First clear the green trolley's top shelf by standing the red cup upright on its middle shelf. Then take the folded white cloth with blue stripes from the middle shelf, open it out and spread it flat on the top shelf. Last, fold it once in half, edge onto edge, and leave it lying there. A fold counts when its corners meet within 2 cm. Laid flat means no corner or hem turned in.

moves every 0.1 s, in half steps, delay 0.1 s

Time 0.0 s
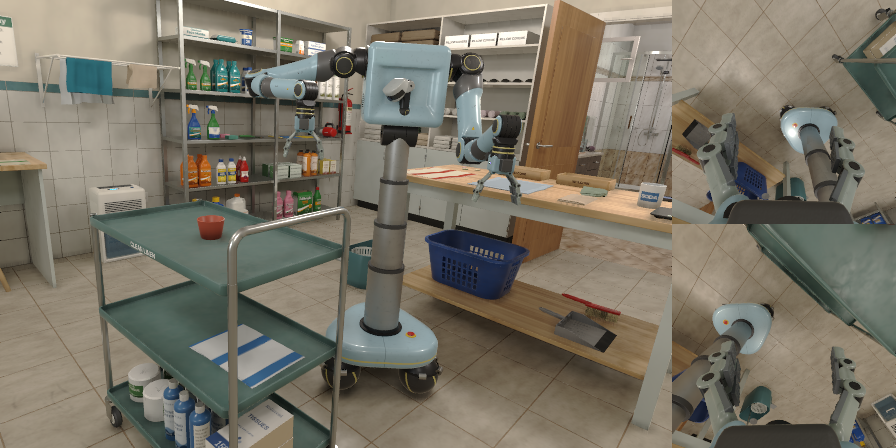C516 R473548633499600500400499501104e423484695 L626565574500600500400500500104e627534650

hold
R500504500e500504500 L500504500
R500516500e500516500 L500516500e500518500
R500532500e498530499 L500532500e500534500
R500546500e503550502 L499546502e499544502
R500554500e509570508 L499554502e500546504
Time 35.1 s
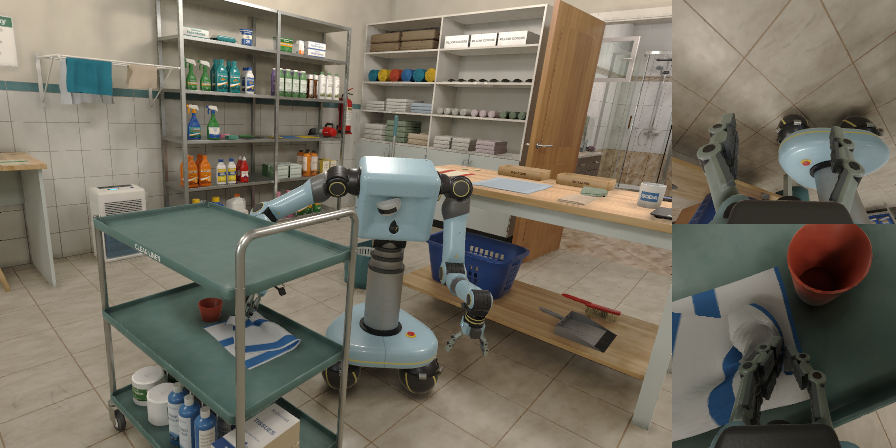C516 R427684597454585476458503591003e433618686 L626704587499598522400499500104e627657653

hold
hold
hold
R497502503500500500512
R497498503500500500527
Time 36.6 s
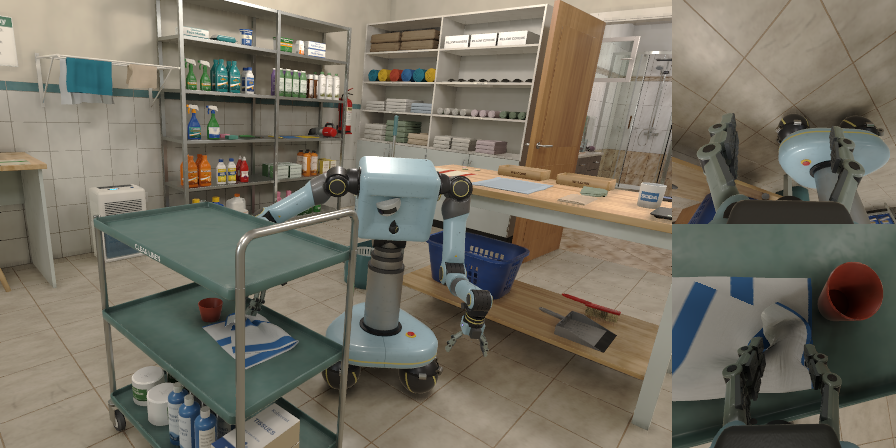C516 R432674588459588476432487572055e435623679 L626704587499598522400499500104e627657653

R515500464511468503500
R515498464510468501513
R515500464509470503500
R515500464510470504514
R514500466511468503500
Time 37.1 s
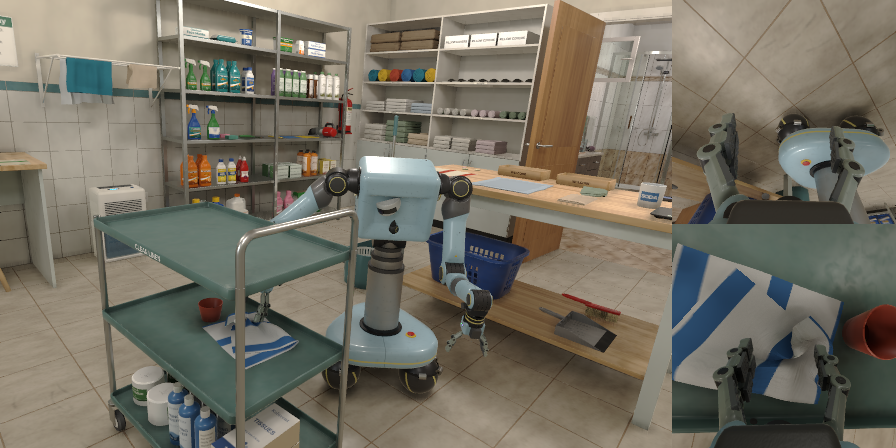C516 R436675579464590474414479547080e444633671 L626704587499598522400499500104e627657653

R514498466509468503510
R512498470509474503500
R510500479506480503500
R505500489
R500498497500498500500
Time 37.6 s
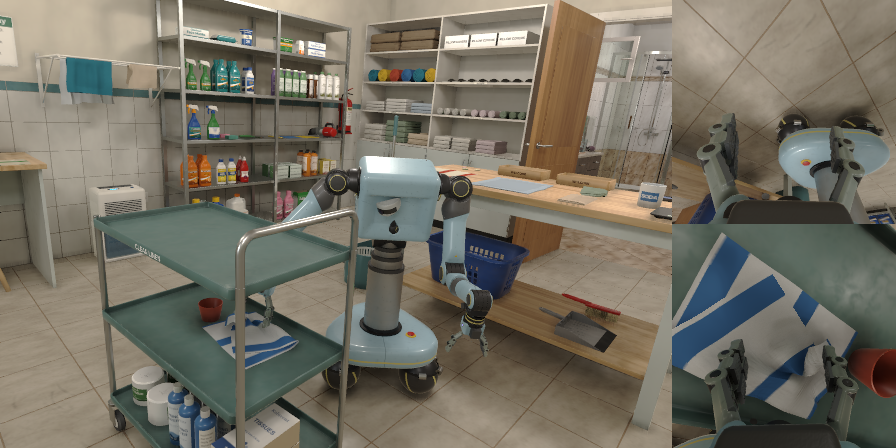C516 R439675572468591473407475527090e449637665 L626704587499598522400499500104e627657653

hold
hold
R500504500506492497500
R500508497510484493500
R499510496514478488500
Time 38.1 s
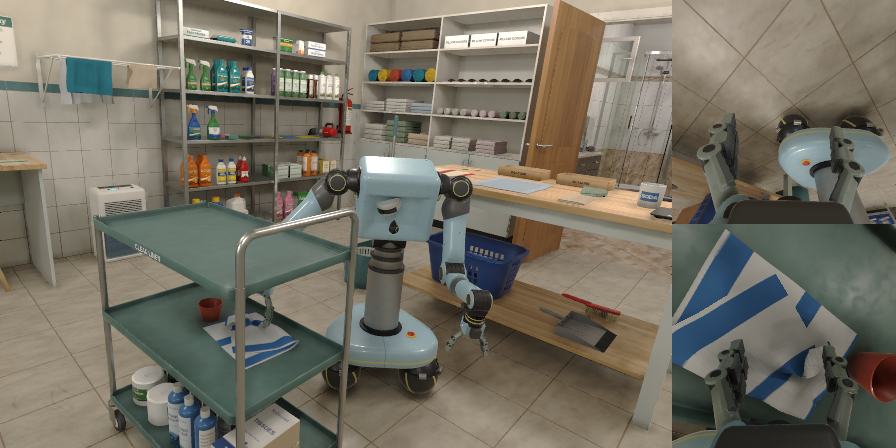C516 R439676571472593475405477520090e448637664 L626704587499597522400499500104e627657653

R497512494518474487503
R496514496518472487500
R499514496518470487500
R497512497518470487500
R499512496520472486500
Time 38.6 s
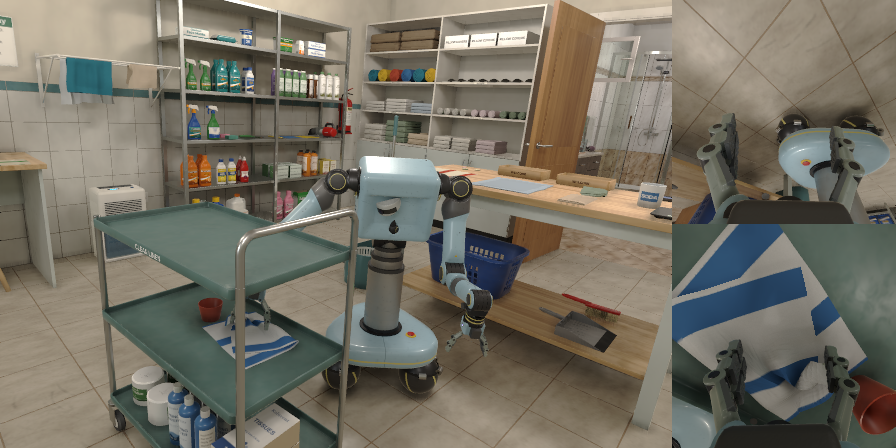C516 R438680570489599487401488491093e448635656 L626704587499598522400499500104e627657653

R497512497521472487500
R499514499517472488500
R499522499511482491500
R497528497506492497500
R499530499
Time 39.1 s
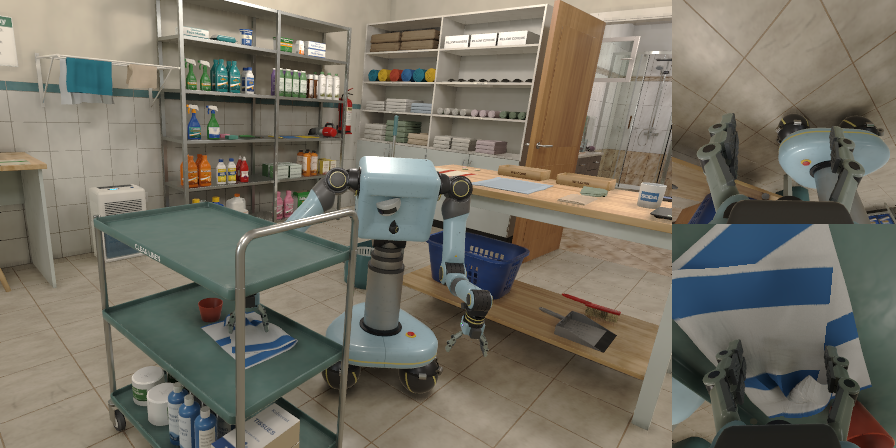C516 R438685569501600500404501471093e453635647 L626704587499598522400499500104e627657653

R499522499
R500512500
hold
hold
hold
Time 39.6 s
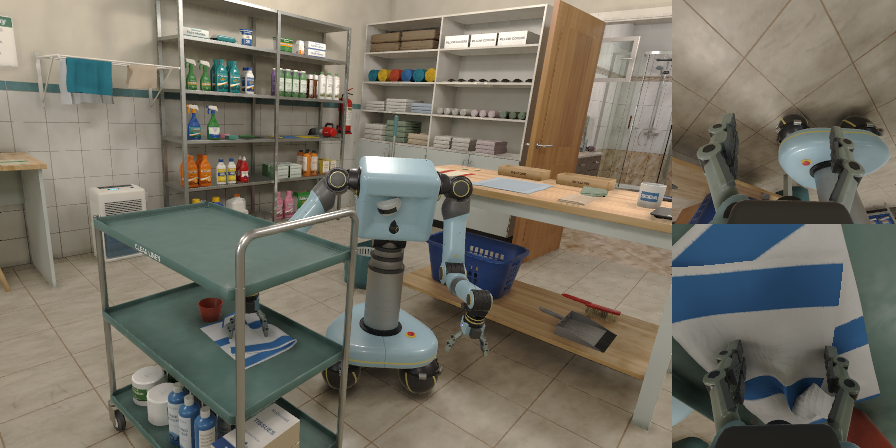C516 R437688569500600500404500471093e454636647 L626704587499598522400499500104e627657653

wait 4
R500502500500500500490
R500498500500500500490
R500496500500500500490
R500496500500500500490
R501498501499500499490
R501498501499502499490
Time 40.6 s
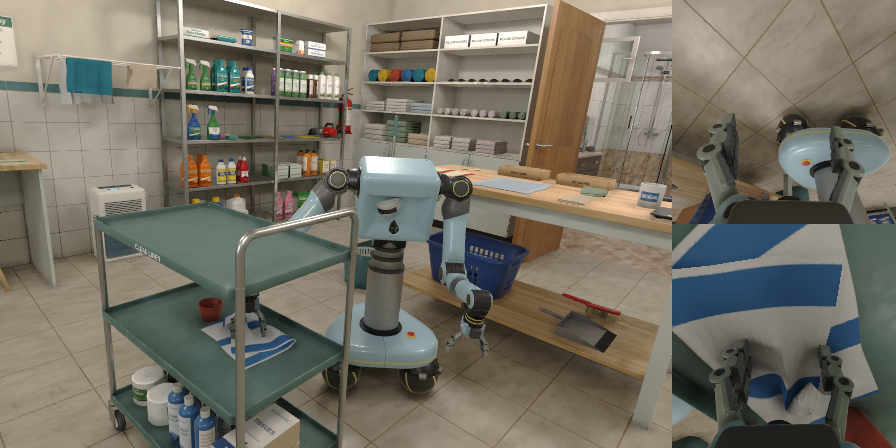C516 R437687569499600500404499470079e454636647 L626704587499597522400499500104e627657653

R500498500500502500490
R500500500500500500490
R501500501500500500490
R501500501500500500490
R500502500500500500490
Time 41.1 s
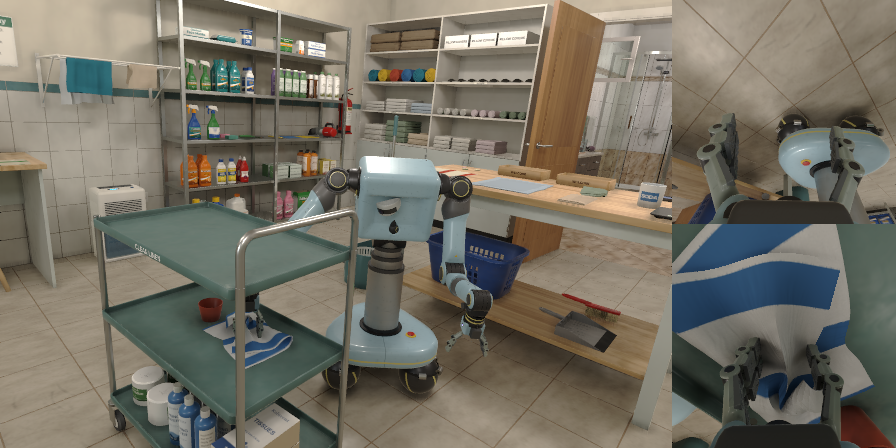C516 R437687569499600500404499471051e453636647 L626704587499598522400499500104e627657653

R500502500500500500490
R501502501500500500490
R501502501500500500490
R500502500501500499492
hold
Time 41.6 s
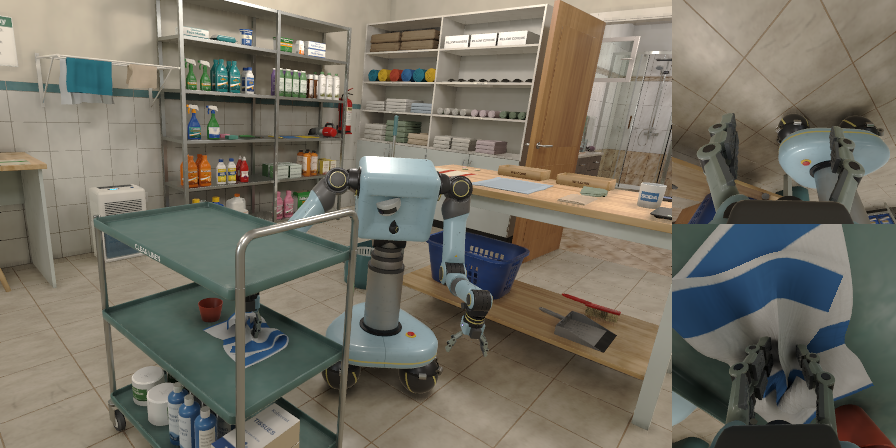C516 R437687569499600500404499471029e453635647 L626704587499598522400499500104e627657653

hold
hold
R501504501497500500490
R500504503499500499490
R500504503500500500490
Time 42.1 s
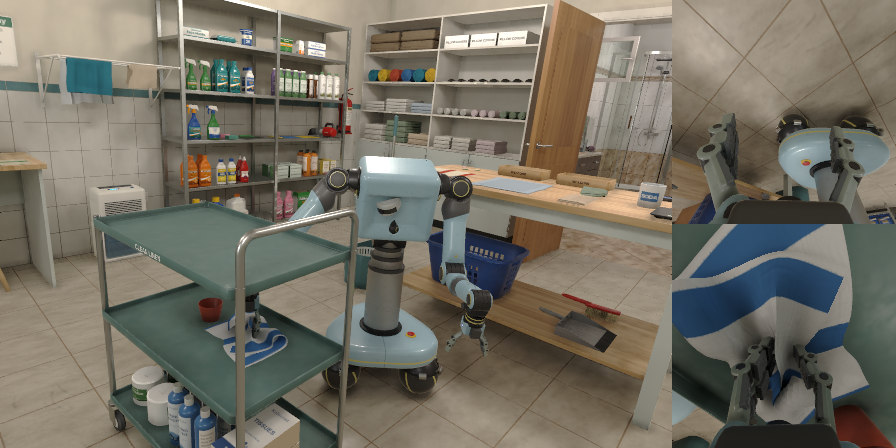C516 R437687569499600500404499471022e453636647 L626704587499598522400499500104e627657653

hold
hold
R500504500500500500492
hold
hold
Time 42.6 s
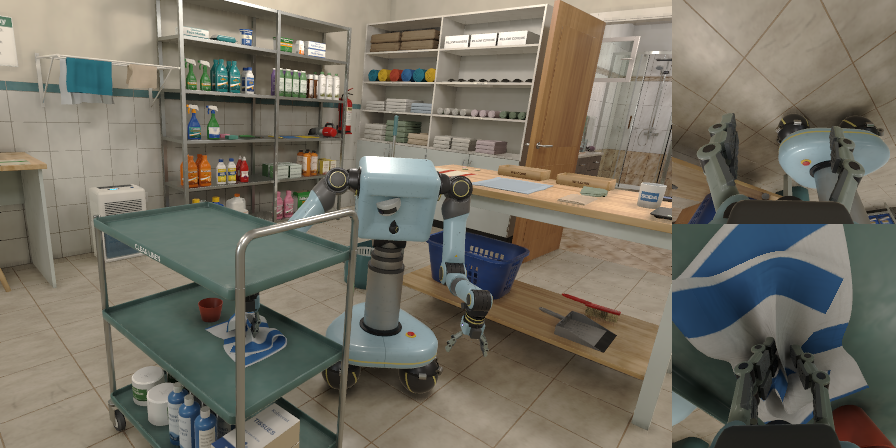C516 R437687569499600500404499471010e453636647 L626704587499598522400499500104e627657653

hold
hold
R501502501500500500495
R501504501500500500495
hold
